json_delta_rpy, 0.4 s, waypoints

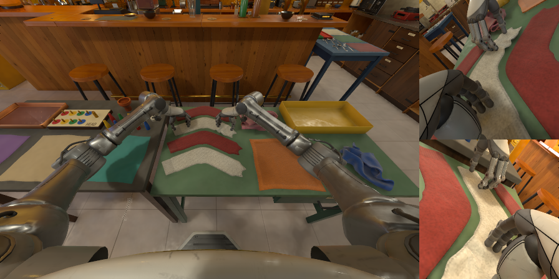R 710 -90 821, 1 2 -100, 47 88 2, 64, tips 12 11 134, 25 91 135, 6 91 135, -11 92 131. L 712 165 821, 1 -2 -100, -44 90 -2, 63, tips 12 -11 134, 25 -90 135, 6 -91 135, -11 -92 131. Base. Head 0 50. Camera 131 2 1398, 64 0 -77, 0 -100 0

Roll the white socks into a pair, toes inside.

{"right": {"position": {"x": 0.0, "y": 0.2, "z": -2.7}, "thumb": {"thumb_x": 0.4, "thumb_y": 0.3, "thumb_z": 0.0}, "index": {"index_x": -0.1, "index_y": -0.5, "index_z": 0.0}, "middle": {"middle_x": -0.1, "middle_y": -0.4, "middle_z": 0.1}, "ring": {"ring_x": 0.1, "ring_y": -0.6, "ring_z": -0.1}}, "left": {"position": {"x": 0.2, "y": -0.1, "z": -4.3}, "grip": 0.62, "thumb": {"thumb_x": 0.5, "thumb_y": 0.2, "thumb_z": 0.0}, "index": {"index_x": 0.0, "index_y": -0.2, "index_z": 0.0}, "middle": {"middle_x": 0.0, "middle_y": -0.2, "middle_z": 0.0}, "ring": {"ring_x": 0.1, "ring_y": 0.5, "ring_z": 0.0}}, "base": {"forward": 0.0, "left": -0.2, "turn_left": 0.0}}
